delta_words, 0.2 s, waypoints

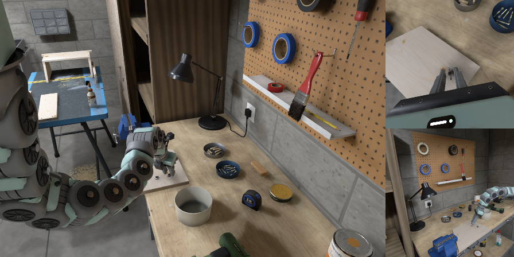R -103 784 979, 16 90 40, 93 0 -37, 25. Base. Camera 826, 0 50 87, 100 0 0

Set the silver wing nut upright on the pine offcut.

R left 2 up 35 near 7 tipaway 2 tipright 1
